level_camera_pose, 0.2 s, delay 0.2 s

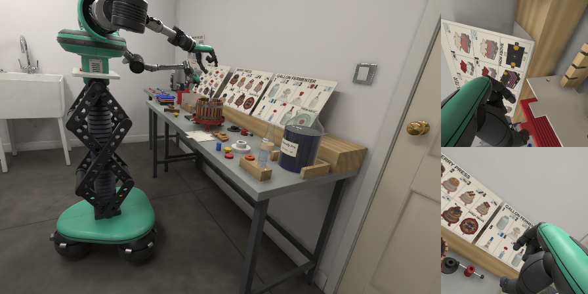R -46 37 1203, 44 86 25, 75 -51 42, 32, tips 15 14 124, 15 79 125, 6 44 74, -10 40 66, -22 39 59. L -203 211 1861, -35 70 62, -87 1 -50, 33, tips 15 -14 124, 15 -79 125, 6 -44 74, -10 -41 66, -21 -39 59. Base. Camera 1184, 4 35 94, 99 -10 0
R489509551544586525575449542032t500500500i500500500m500500500r500500500l500500500 L449553715465570562413501450033t500500500i500500500m500500500r500500500l500500500 B500500500

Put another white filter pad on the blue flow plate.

Rt500499500i500501500l500500499 L450554715465570562413500451031t500498500i500501500l501500500
